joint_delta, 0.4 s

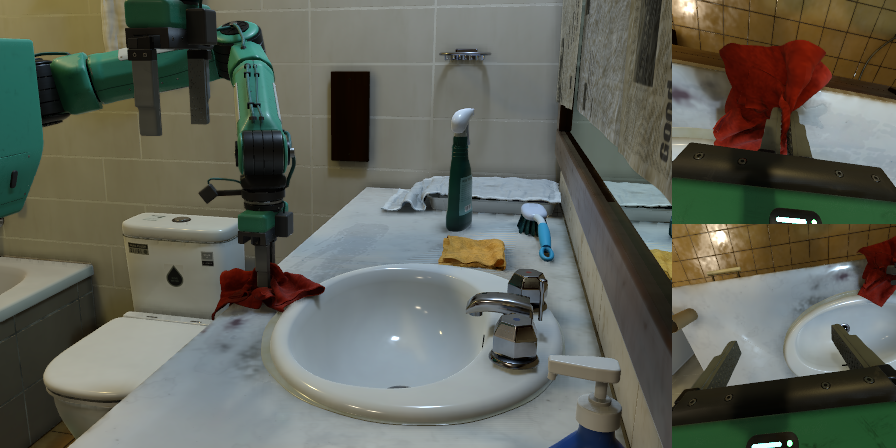R joints 115 41 -93 92 -71 102 -127, 595 -220 1116, 0 0 -100, 0 100 0, 110. L joints 104 24 -121 98 101 -64 65, 583 91 825, 0 -1 -100, 4 100 -1, 8. Torso joints 552. Camera 920 -889 1181, -21 95 -25, 98 22 0

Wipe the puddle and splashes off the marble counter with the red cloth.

R501500500499500501500500 L505538494513494497476496 T499
